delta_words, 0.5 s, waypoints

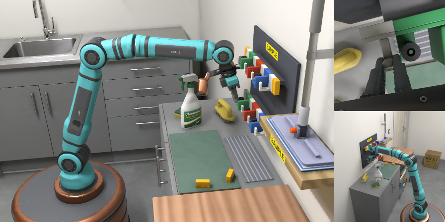R 265 737 1510, 25 97 2, 8 0 -100, 13. Base. Camera 1730, -2 46 89, 100 5 0

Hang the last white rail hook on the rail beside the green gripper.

R right 1 near 16 tipaway 0 close 13 B500500500
